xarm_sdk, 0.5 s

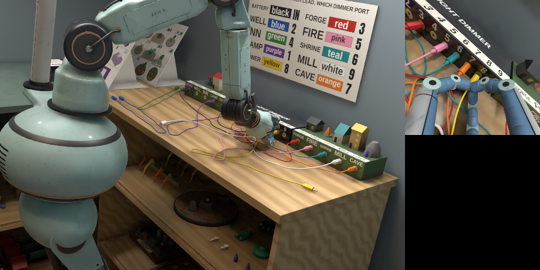R 609 -63 32, 85 26 -46, 32 -94 7, 1, tips 0 -11 133, 3 1 131, -10 6 133. Base. Camera -436 -1158 539, 54 77 -34, 84 -54 11
arm.set_servo_cartesian([608.8, -63.5, 32.1, 172.0, -62.2, 26.1])
arm.set_gripper_position(8)
arm.move_thumb(0.0, -11.5, 133.0)
arm.move_index(2.6, 1.4, 131.0)
arm.move_middle(-9.9, 6.1, 132.8)
base.move(0.0, 0.0, 0.0)

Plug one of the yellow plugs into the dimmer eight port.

arm.set_servo_cartesian([621.3, -62.3, 32.5, 171.7, -62.4, 26.3])
arm.set_gripper_position(2)
arm.move_thumb(0.0, -5.5, 129.8)
arm.move_index(-1.5, -0.7, 128.7)
arm.move_middle(-3.0, 2.0, 128.7)
base.move(-0.1, 0.0, 0.0)
